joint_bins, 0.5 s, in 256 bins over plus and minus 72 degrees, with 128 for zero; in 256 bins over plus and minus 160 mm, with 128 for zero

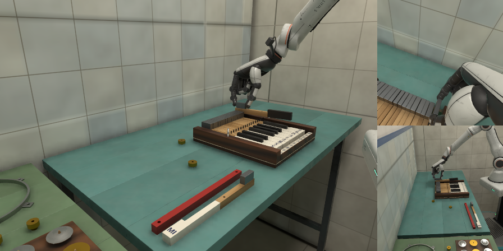R joints 41 20 113 50 37 -70, 579 -262 104, 9 34 -94, 93 -35 -4, 19, tips 21 38 177, 22 95 179, 9 63 93, -14 59 83, -31 58 75. Torso joints 486. Base. Camera 346 758 350, 39 -86 -31, -91 -41 -1

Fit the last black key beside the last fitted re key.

129 128 129 135 129 117 8 128 128 128 128 128 128 128 128 128 128 128 128 128 128 128 128 128 128 128
